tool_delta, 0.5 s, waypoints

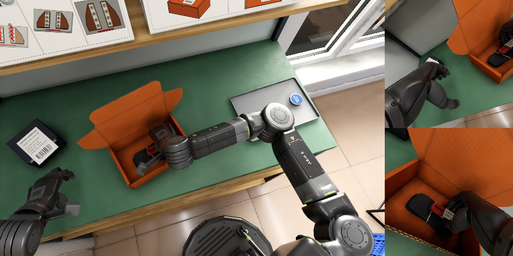R -91 765 259, -1 100 2, -54 -3 84, 22, tips 15 28 124, 21 65 125, 4 65 125, -13 64 122, -27 62 109. L -312 662 87, 11 99 4, 37 0 -93, 73, tips 15 -3 124, 21 -91 126, 4 -91 125, -12 -91 122, -28 -93 108. Base. Camera 1652, 3 92 39, 100 -3 0

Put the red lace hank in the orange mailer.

R500499507500500500485t501511497i499494498m500497499r500497499l500501500 L500500500500500500499t500500500i500500499m500500500r499500500l500500500 B500500500
